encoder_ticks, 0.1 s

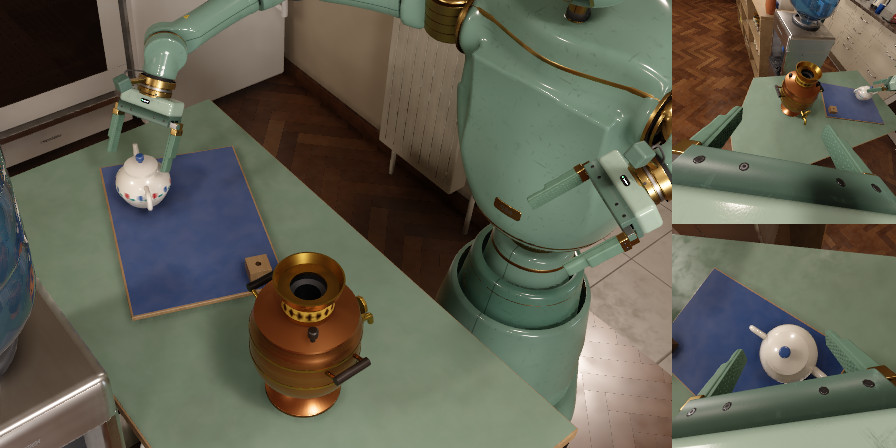R joints 93 74 -98 68 -81 53 -50, 585 -551 113, 52 19 -83, 34 -94 0, 110. L joints 67 67 -17 142 111 -95 -116, 442 217 389, 69 -45 -57, -53 -85 2, 110. Torso joints 255. Base. Camera 1227 534 1147, -53 -48 -70, -71 71 6
3102,2888,938,2826,1131,2648,1485,110,2811,2809,1856,3664,3315,964,732,110,255,0,0,2048

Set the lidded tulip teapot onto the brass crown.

3055,2905,955,2846,1191,2568,1474,110,2811,2809,1855,3664,3315,963,732,110,255,0,0,2048
